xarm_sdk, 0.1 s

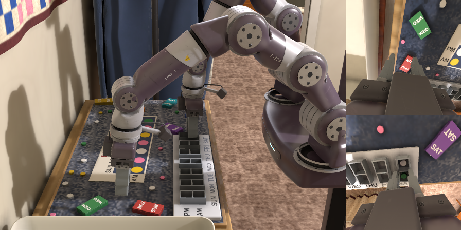R 364 -99 837, 0 0 -100, 10 -100 0, 24. L 541 268 890, 9 1 -100, 0 -100 -1, 40. Base. Camera 430 1117 1466, 0 -90 -43, -100 0 0
right.set_servo_cartesian([364.1, -99.1, 837.4, 179.8, -0.1, 5.7])
right.set_gripper_position(221)
left.set_servo_cartesian([540.6, 268.2, 889.9, -179.6, -5.1, -0.2])
left.set_gripper_position(366)
base.move(0.0, 0.0, 0.0)

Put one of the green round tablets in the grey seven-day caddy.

right.set_servo_cartesian([364.1, -99.7, 837.6, 179.8, -0.2, 5.7])
right.set_gripper_position(273)
left.set_servo_cartesian([540.6, 268.0, 890.0, -179.6, -5.1, -0.2])
base.move(0.0, 0.1, 0.0)
